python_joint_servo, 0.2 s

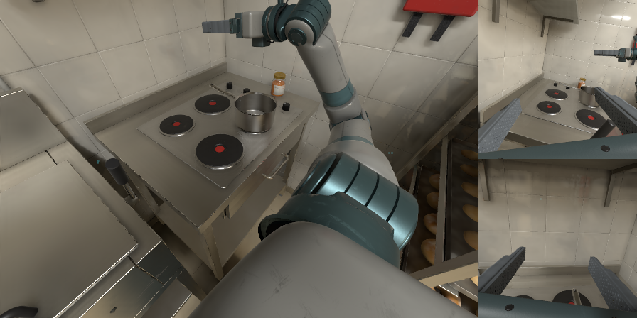R joints 12 68 38 136 54 -78 -141, 533 -534 369, 98 -12 -16, -14 -99 -9, 110. L joints 60 40 -40 104 -64 47 -17, 643 46 285, 18 -98 -7, -93 -20 32, 128. Torso joints 652. Camera 104 -64 492, 43 -54 -73, -78 -62 0
right.servo_j([0.208, 1.182, 0.664, 2.370, 0.948, -1.363, -2.462])
right.gripper.move(0.110)
left.servo_j([1.050, 0.697, -0.701, 1.821, -1.113, 0.812, -0.302])
left.gripper.move(0.128)
torso.move(0.652)

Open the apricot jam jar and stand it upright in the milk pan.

right.servo_j([0.139, 1.149, 0.725, 2.299, 0.905, -1.436, -2.504])
